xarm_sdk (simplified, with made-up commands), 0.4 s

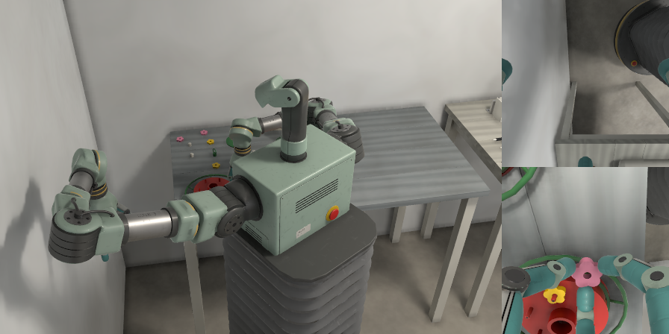R 453 -163 89, 0 -1 -100, -36 93 -1, 26, tips 0 -19 146, 20 11 146, -19 11 147. L 303 422 317, 0 0 -100, 0 -100 0, 142, tips 0 82 147, 71 -41 147, -71 -41 147. Base. Camera -778 765 1352, 63 -49 -61, -63 -78 -2
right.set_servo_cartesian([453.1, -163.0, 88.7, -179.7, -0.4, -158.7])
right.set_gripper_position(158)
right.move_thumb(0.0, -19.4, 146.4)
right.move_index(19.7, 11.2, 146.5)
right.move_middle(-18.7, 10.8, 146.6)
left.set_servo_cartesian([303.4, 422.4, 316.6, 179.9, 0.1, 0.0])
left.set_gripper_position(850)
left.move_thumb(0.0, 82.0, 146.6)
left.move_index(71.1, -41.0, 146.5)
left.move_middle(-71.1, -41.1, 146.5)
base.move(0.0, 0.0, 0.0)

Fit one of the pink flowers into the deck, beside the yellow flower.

right.set_servo_cartesian([498.7, -94.2, 94.4, -179.7, -0.2, -153.3])
right.set_gripper_position(71)
right.move_thumb(0.0, -16.6, 145.5)
right.move_index(15.8, 9.5, 145.3)
right.move_middle(-15.0, 8.8, 145.3)
left.set_servo_cartesian([303.6, 422.8, 316.5, 180.0, 0.1, 0.0])
